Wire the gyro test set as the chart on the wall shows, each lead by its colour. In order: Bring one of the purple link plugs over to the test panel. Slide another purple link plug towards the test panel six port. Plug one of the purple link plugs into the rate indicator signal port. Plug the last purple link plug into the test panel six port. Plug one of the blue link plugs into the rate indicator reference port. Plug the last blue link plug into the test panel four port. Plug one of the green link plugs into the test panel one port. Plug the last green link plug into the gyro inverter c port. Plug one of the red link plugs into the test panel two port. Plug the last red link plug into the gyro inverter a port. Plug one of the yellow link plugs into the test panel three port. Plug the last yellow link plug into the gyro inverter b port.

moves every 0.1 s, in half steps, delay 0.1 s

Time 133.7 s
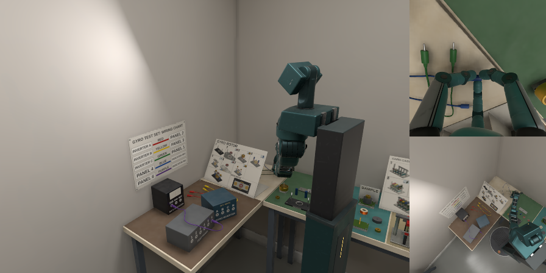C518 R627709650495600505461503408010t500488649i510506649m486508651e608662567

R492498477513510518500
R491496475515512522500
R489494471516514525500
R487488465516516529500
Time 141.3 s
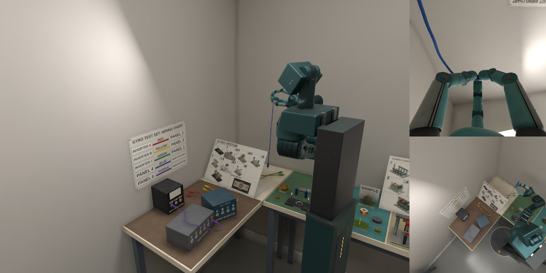C518 R602567618416483551463451421008t500489648i510506649m487508651e642634572

hold
hold
hold
hold
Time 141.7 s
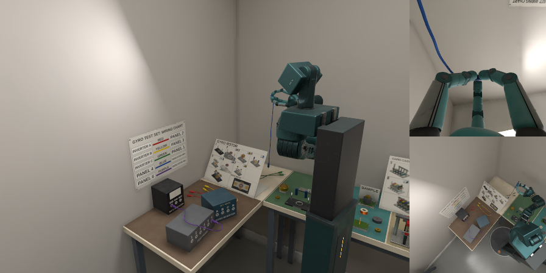C518 R602567618416483551463451421008t500489648i510506649m487508651e642634572

hold
hold
hold
hold
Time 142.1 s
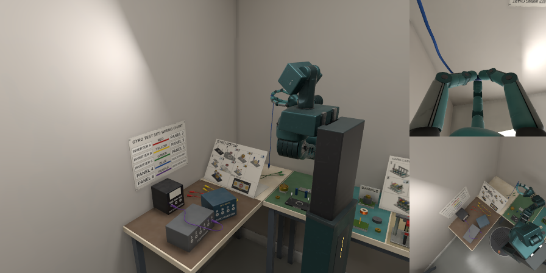C518 R602567618416483551463451421008t500489648i510506649m487508651e642634572

hold
hold
hold
hold
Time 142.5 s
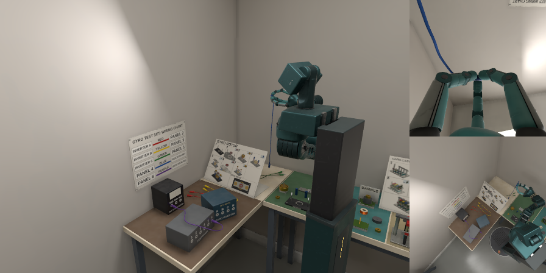C518 R602567618416483551463451421008t500489648i510506649m487508651e642634572

hold
hold
R506496494
R514494487
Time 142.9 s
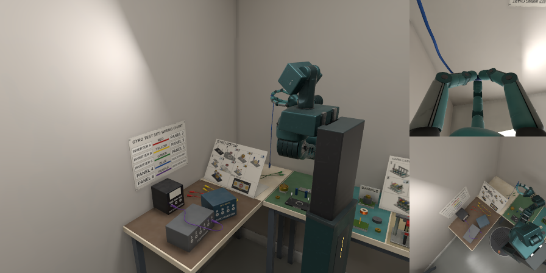C518 R602567618416483551463451421008t500489648i510506649m487508651e642634571

R525494479501500498500
R529492472
R528492465501496498500
R524492461500492500500
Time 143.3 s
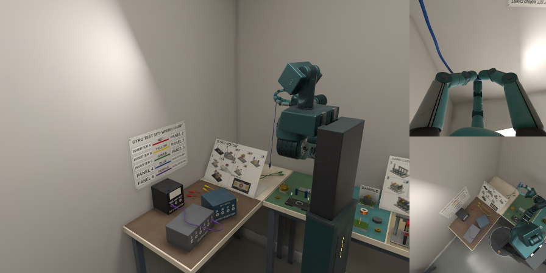C518 R607565613415483551462451421008t500489648i510506649m487508651e649632567

R520492456500486500500
R515494451499482502500
R511494447497478501500
R506494439496474503500
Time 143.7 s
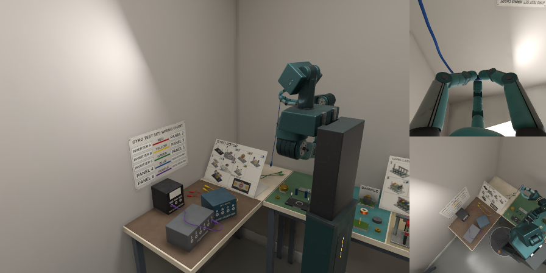C518 R611564603411483542471450418008t500489648i510506649m487508651e655631561

R499492431499472502500
R493490425500468500500
R484486425504466497500
R471484427505464496500
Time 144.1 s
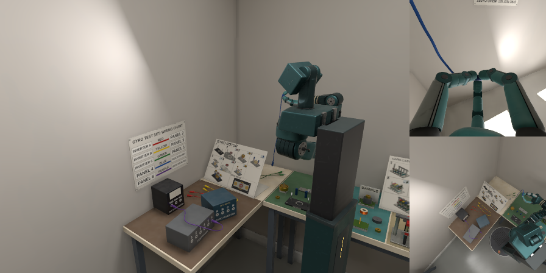C518 R610562586403483519492450414008t500489648i510506649m487508651e660628556

R454484434506462494500
R441486440507462492500
R430488445508462490500
R422490450508462489500
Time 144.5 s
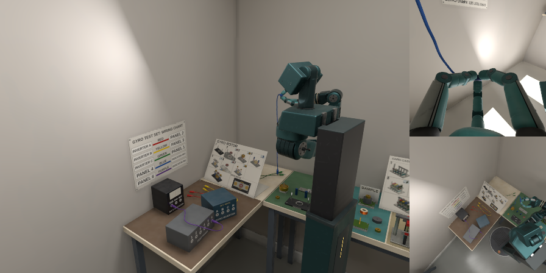C518 R598559571401488492513454412008t500489648i510506649m487508651e658623561

R417492456509462491500
R411496458508464493500
R409498457507466495500
R408498456505466496500
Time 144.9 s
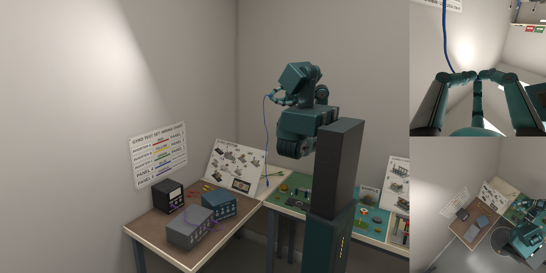C518 R580558561406495465533458416008t500489648i510506649m487508651e646619574

R409498459503468499500
R410498460499468502500
R416496463491466504500
R421494466481466506500
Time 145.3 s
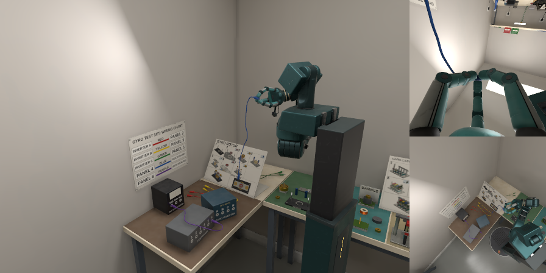C518 R564558553416495446551458425008t500489648i510506649m487508651e624617587

R425494470474466506500
R430494473469466503500
R432494479464468499500
R434496482459470496500
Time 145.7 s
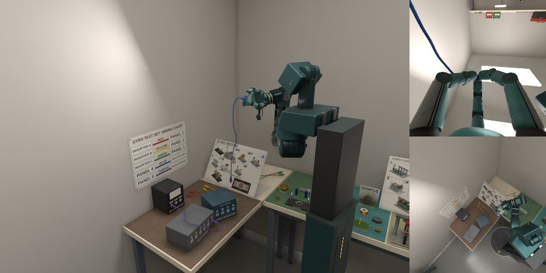C518 R547556546435477428570445454008t500489648i510506649m487508651e597624591

R437496486456472492500
R440496490457476488500
R440498492457480483500
R442498493454482479500
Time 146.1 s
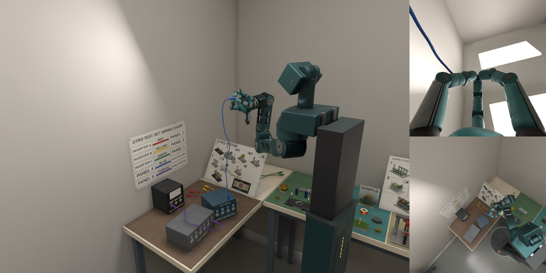C518 R534554543446458427570430488008t500489648i510506649m487508651e577632586

R442498493454484475500
R441496495456486471500
R441496495457488470500
R443496496458490468500
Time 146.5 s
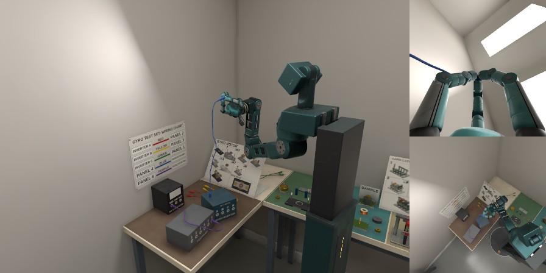C518 R522553543445447436557419517008t500489648i510506649m487508651e564636580

R446498495459492466500
R447496496462492465500
R447496496463494464500
R447496496462496461500
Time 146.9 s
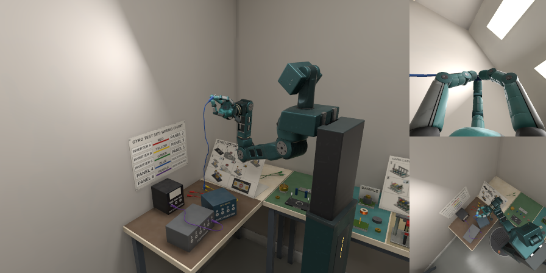C518 R509553542433446449531418548008t500490648i510506649m487508651e555635576

R449496497462496461500
R451496498463496459500
R451496498466498458500
R453496499466498458500
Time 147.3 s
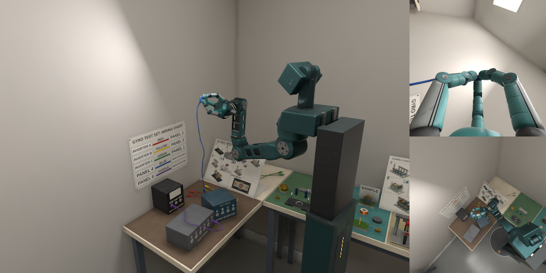C518 R499552542421454460509426567008t500490648i510506649m487508651e548631573

R458496497468498462500
R462498495470498463500
R467498493475500466500
R472498496478500470500
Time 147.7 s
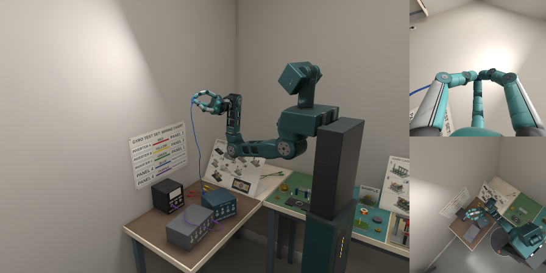C518 R490552541410470467489444582008t500490648i510506649m487508651e541625571

R477498496480500473500
R481498497483500477500
R486498497486500481500
R488498498488500484500
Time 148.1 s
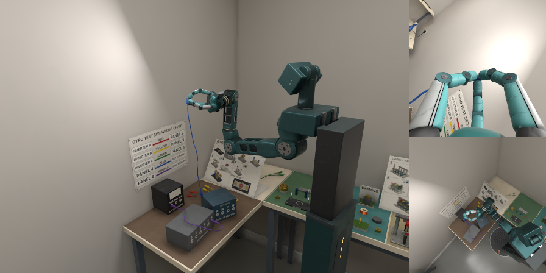C518 R485552541406483471480458589008t500490648i510506649m487508651e538620570

R490498497492500489500
R494500499495500493500
hold
R500500500498500499500
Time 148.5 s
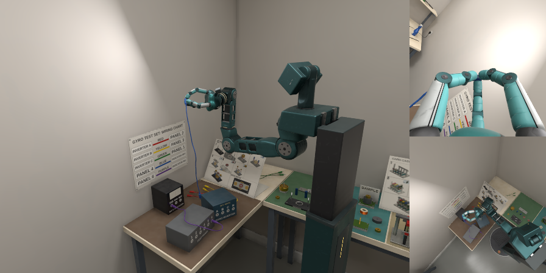C518 R483552540405489471477465591008t500490648i510506649m487508651e537618569

hold
hold
hold
hold
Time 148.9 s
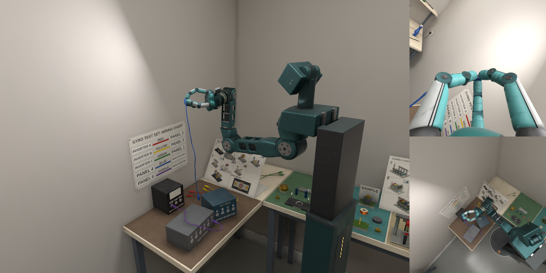C518 R483552540405489471477465591008t500490648i510506649m487508651e537619569

hold
hold
hold
hold
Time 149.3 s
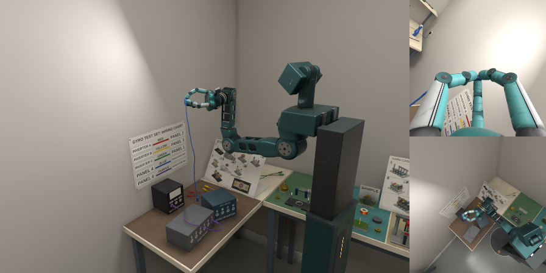C518 R483552540405489471477465591008t500490648i510506649m487508651e537619569

hold
hold
hold
hold
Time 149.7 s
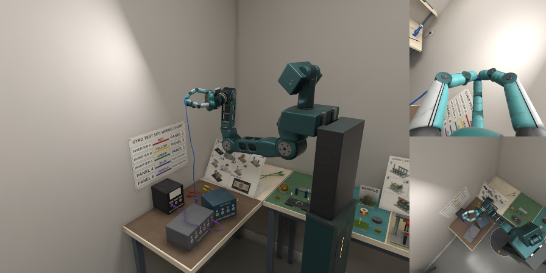C518 R483552540405489471477465591008t500490648i510506649m487508651e537619569

hold
hold
hold
hold
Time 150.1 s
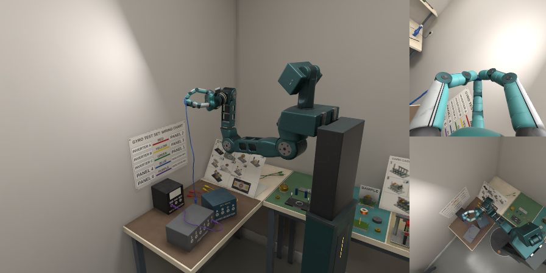C518 R483552540405489471477465591008t500490648i510506649m487508651e537619569

hold
hold
hold
hold
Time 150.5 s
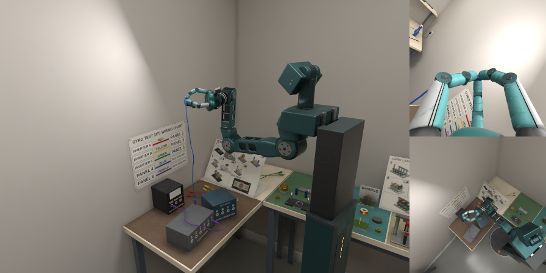C518 R483552540405489471477465591008t500490648i510506649m487508651e537619569

hold
hold
hold
hold
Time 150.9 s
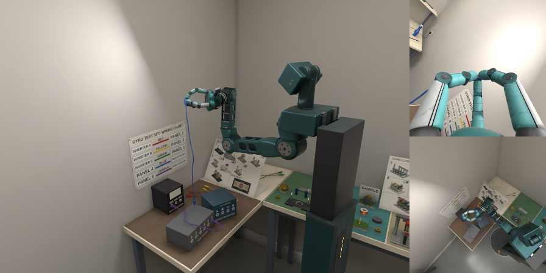C518 R483552540405489471477465591008t500490648i510506649m487508651e537619569

hold
hold
hold
hold
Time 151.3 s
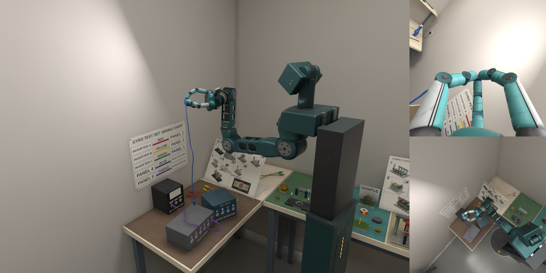C518 R483552540405489471477465591008t500490648i510506649m487508651e537619569

hold
hold
hold
hold
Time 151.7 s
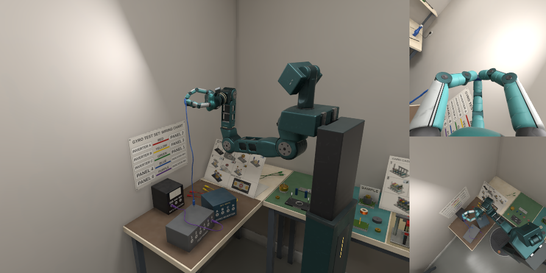C518 R483552540405489471477465591008t500490648i510506649m487508651e537619569

hold
hold
hold
hold
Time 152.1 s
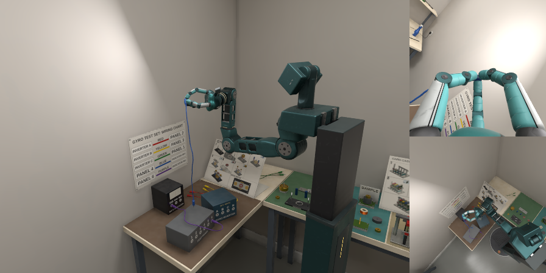C518 R483552540405489471477465591008t500490648i510506649m487508651e537619569

hold
hold
hold
hold
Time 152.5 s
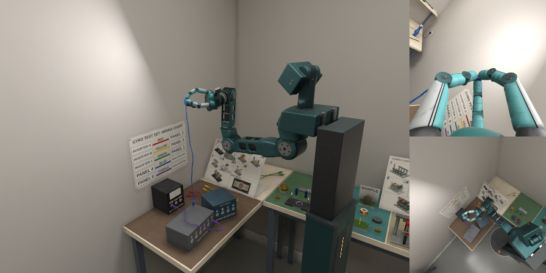C518 R483552540405489471477465591008t500490648i510506649m487508651e537619569

hold
hold
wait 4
R498504504
R499510506
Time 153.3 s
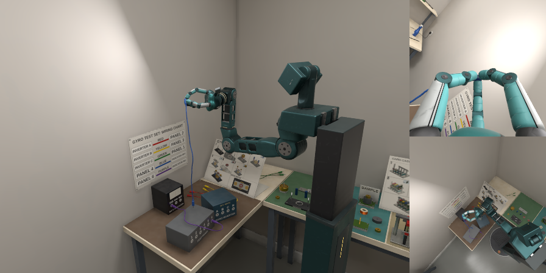C518 R483552540405489471477465591008t500490648i510506649m487508651e537619569

R501514507
R505516503
R514516496
R524514490
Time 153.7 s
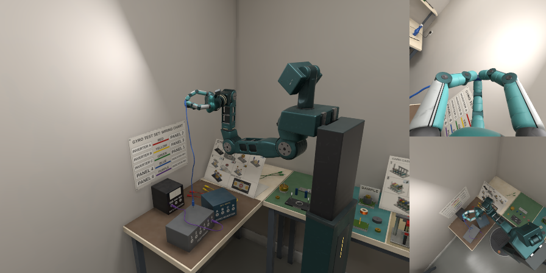C518 R484555541405489471477465591008t500490648i510506649m487508651e538622570

R531512481
R537508475
R542508469
R544510465
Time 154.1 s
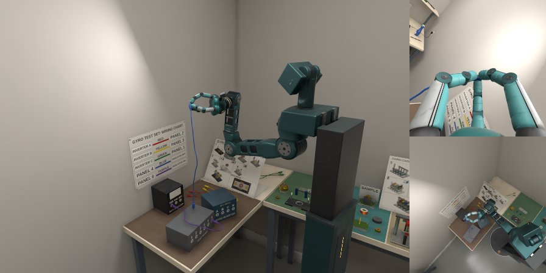C518 R490558537405489472477465591008t500490648i510506649m487508651e541624571

R545516463
R543520467
R527516480499498497500
R509510491497496494500
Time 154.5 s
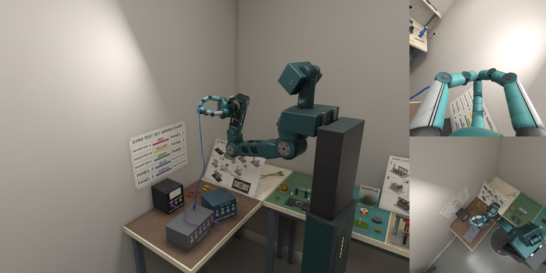C518 R500561530405489472477465591008t500490648i510506649m487508651e543627572

R498510499496494491500
R496512500492494489500
R496516500490492485500
R496518500487490482500
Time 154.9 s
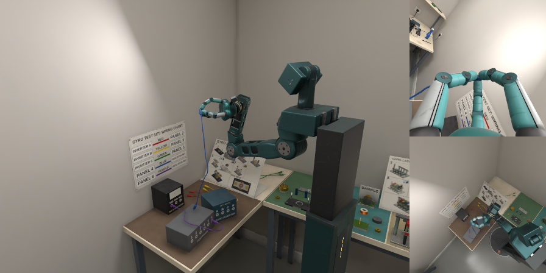C518 R500564529405494469471471591008t500490648i510506649m487508651e543628571

R496520500485488478500
R495522502484488475500
R493526501481486472500
R494532499478482470500
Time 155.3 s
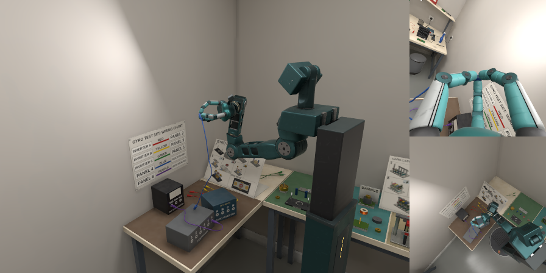C518 R499569529408506460460488591008t500490648i510506649m487508651e542629570

R496538498475480466500
R499544497475480466500
R503550495477482467500
R504554493478482470500
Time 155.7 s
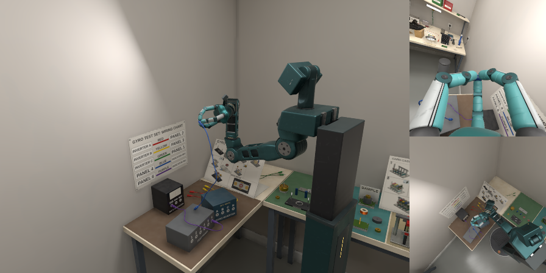C518 R499579528420520444447518583008t500490648i510506649m487508651e543636567

R503560490477484471500
R499566486479484472500
R494570481481488476500
R490576476485492478500
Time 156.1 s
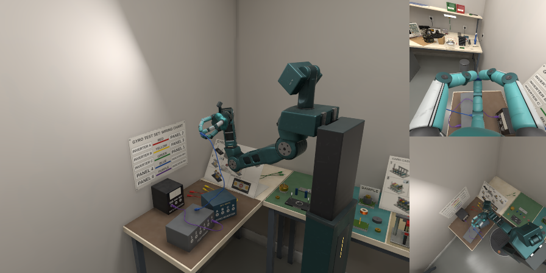C518 R499593525431525432444541572008t500490648i510506649m487508651e544648560

R487582470488498480500
R484586462492502482500
R481590455495506484500
R480592450501510487500
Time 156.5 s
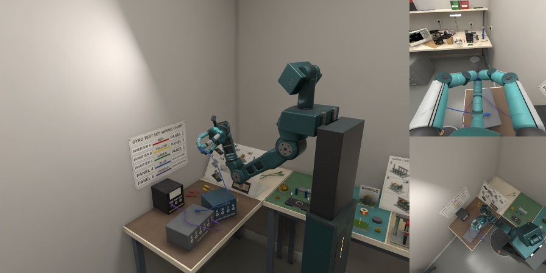C518 R496609518434529430450552569008t500490648i510506649m487508651e549662548

R475594445506512485500
R472594443509514484500
R468596446512516482500
R468598450515518481500
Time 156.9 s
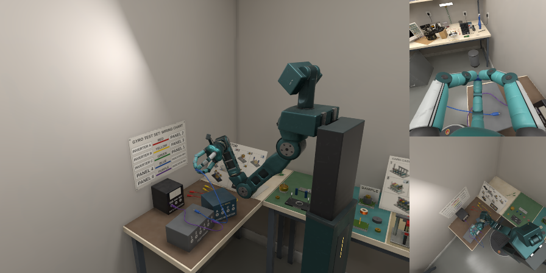C518 R490630507432539438462555575008t500490648i510506649m487508651e554673534

R471594461520520479500
R475590470524520477500
R478584481525520475500
R481584489524520472500
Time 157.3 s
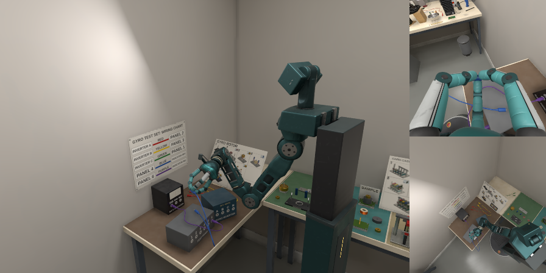C518 R484653499433561458485545588008t500490648i510506649m487508651e558677523

R484578500522520469500
R487574507521520466500
R489568517519520465500
R489564524517518466500
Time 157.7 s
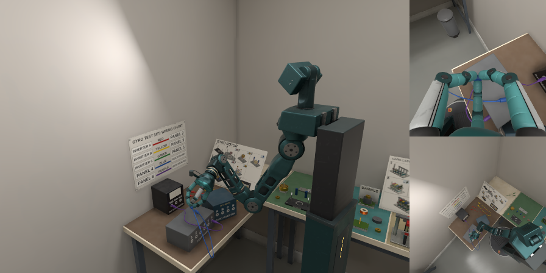C518 R481667500443578475505533594008t500490648i510506649m487508651e556677519

R493556530516518467500
R496548532512518470500
R501538532509516471500
R503530531507514474500
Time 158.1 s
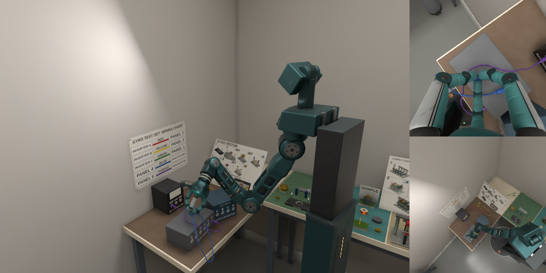C518 R480681508464593491525519595008t500490648i510506649m487508651e553676518

R501524528507512479500
R500522525505510482500
R500518521503508486500
R499516518501506489500
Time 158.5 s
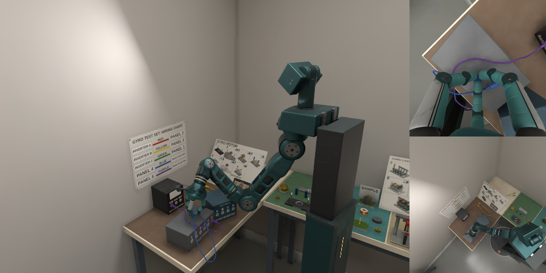C518 R481685513475597496534512593008t500490648i510506649m487508651e550674519

R499514513501504494500
R500512512
R501508507501500498500
hold
